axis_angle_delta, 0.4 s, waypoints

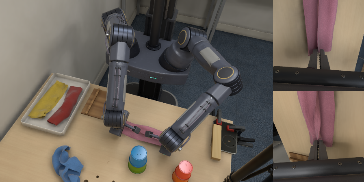R 482 0 29, -45 0 -89, 89 -6 -45, 2. L 497 223 26, -46 0 -89, -89 9 45, 6. Base. Camera 1049 193 988, -63 -16 -76, -31 95 6

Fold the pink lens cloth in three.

right position: 0.1 0.0 0.1; rotation: 0.31 0.95 0.01 0.4; gripper: 1.6
left position: 0.0 -0.1 0.0; rotation: 0.98 -0.21 0.02 0.5; gripper: 1.6
base: 0.0 -0.1 0.0
